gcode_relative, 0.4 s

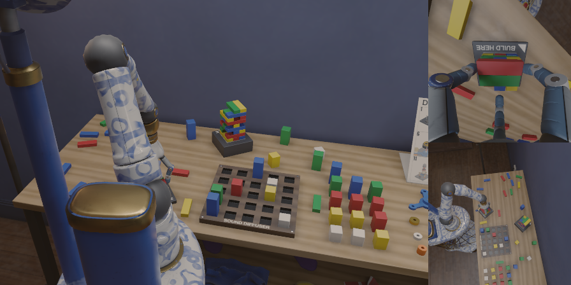R 402 68 70, -1 0 -100, 6 100 -1, 83, tips 0 -50 147, 44 27 147, -40 23 147. Base. Camera -674 -199 915, 84 5 -54, 6 -100 0

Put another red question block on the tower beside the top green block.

G91 G1 X-0.1 Y-0.2 Z-1.9 A0.0 B0.0 C0.0 S91.0
M100 (thumb) 0.0 -5.9 0.0
M100 (index) 4.9 3.2 0.0
M100 (middle) -5.5 3.5 0.0
